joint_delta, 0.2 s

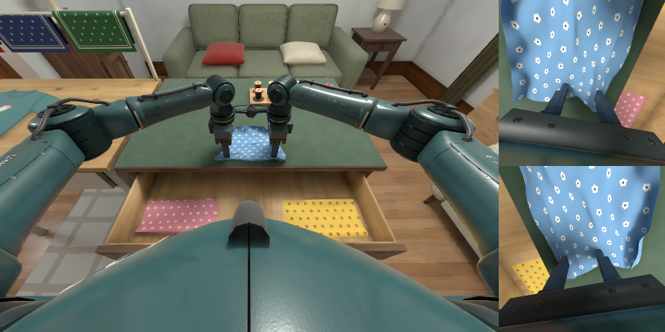R joints 76 20 -85 73 78 -86 -36, 533 -83 793, 0 0 -100, 100 -1 0, 50. L joints 77 18 -86 73 78 -86 -36, 531 75 793, 0 0 -100, -100 0 0, 49. Torso joints 319. Base. Head 0 52. Camera 103 0 1240, 62 0 -79, 0 -100 0

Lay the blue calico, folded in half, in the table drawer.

R496504499509499501506499 L497504499511500498506499 B500500500
